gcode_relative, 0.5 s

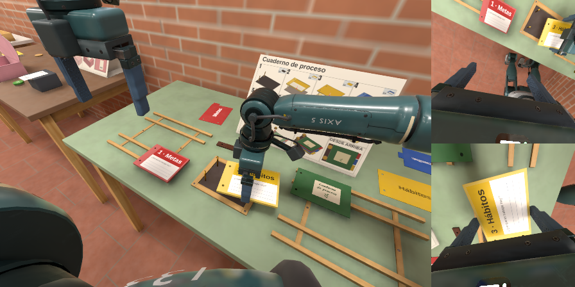R 422 53 79, -1 -3 -100, -100 -5 1, 109. L 304 284 322, 0 0 -100, 0 -100 0, 110. Base. Head 21 41. Camera 108 30 468, 70 26 -66, 35 -94 0

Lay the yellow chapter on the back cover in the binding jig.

T1 G91 G1 X12.4 Y32.6 Z-2.9 A-0.5 B-0.4 C-12.6 S103.8
